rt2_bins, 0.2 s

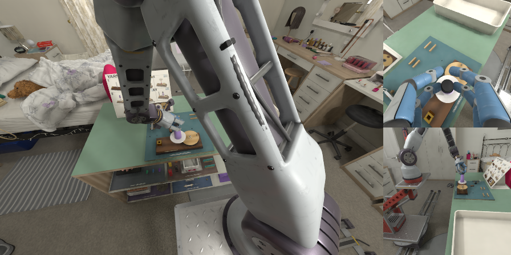R 701 168 979, 39 -53 -76, -81 -59 0, 9, tips 18 -14 145, 18 11 144, -18 18 146, -18 -18 146. Base. Head -10 49. Camera 248 176 1456, 65 -11 -75, -17 -98 0

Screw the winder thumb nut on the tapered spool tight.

0 128 128 128 128 128 128 255 128 138 123 128 114 122 128 114 121 128 142 121 128 128 128 128 128
